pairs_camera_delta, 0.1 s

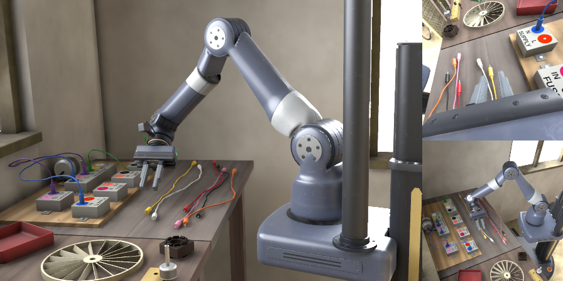R -165 120 1424, -13 77 -62, -98 -1 19, 24. Base. Camera 458, -4 -98 -20

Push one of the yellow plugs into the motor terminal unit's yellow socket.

position x=+5 y=+7 z=+1 rotation rx=-0.9 ry=+0.6 rz=-0.4 | base forward=+0 left=+0 turn_left=+0.0
